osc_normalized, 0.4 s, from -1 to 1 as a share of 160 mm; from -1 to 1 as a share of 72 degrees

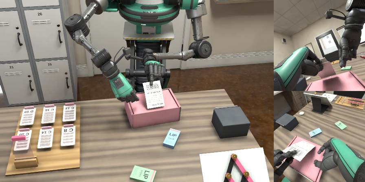R 582 -58 136, -45 42 -79, 88 38 -30, 12, tips 15 28 124, 15 66 126, 6 44 75, -10 40 67, -21 39 60. L 529 10 162, 87 2 -49, -47 -27 -84, 0, tips 15 -42 124, 17 -52 125, 7 -45 63, -10 -42 56, -22 -42 51. Base. Camera 1628 -25 937, -80 -2 -60, -3 100 0

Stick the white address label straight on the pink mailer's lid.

[-0.025, 0.221, -0.023, 0.000, 0.000, 0.000, 0.75, 0.000, 0.000, 0.000, 0.000, 0.000, 0.000, 0.000, 0.000, 0.000, 0.000, 0.000, 0.000, 0.000, 0.000, 0.000, -0.092, -0.027, -0.165, -0.013, -0.001, 0.001, 1.00, 0.007, -0.004, 0.000, 0.000, 0.000, 0.000, 0.000, 0.000, 0.000, 0.000, 0.000, 0.000, 0.000, 0.000, 0.000, 0.000, 0.000, 0.000]
